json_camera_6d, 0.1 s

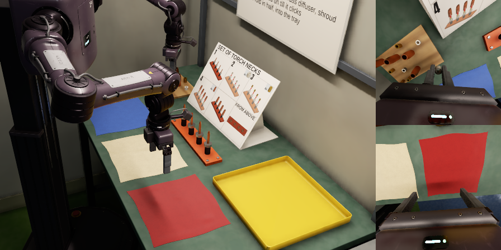R -88 104 1323, -3 84 54, 41 51 -76, 110. L -66 -237 1893, -3 84 55, -18 53 -83, 17. Base. Camera 970, 3 -84 -54
{"right": {"position": [-0.088, 0.104, 1.323], "rotation": [0.911, -0.198, 0.361, 0.410, 0.508, -0.757], "gripper": 0.110}, "left": {"position": [-0.066, -0.237, 1.893], "rotation": [0.982, 0.126, -0.137, -0.184, 0.534, -0.825], "gripper": 0.017}, "base": [0.000, 0.000, 0.000]}

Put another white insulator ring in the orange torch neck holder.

{"right": {"position": [-0.088, 0.104, 1.323], "rotation": [0.911, -0.199, 0.360, 0.410, 0.508, -0.757], "gripper": 0.110}, "left": {"position": [-0.061, -0.222, 1.849], "rotation": [0.982, 0.127, -0.136, -0.184, 0.532, -0.827], "gripper": 0.014}, "base": [0.000, 0.000, 0.000]}
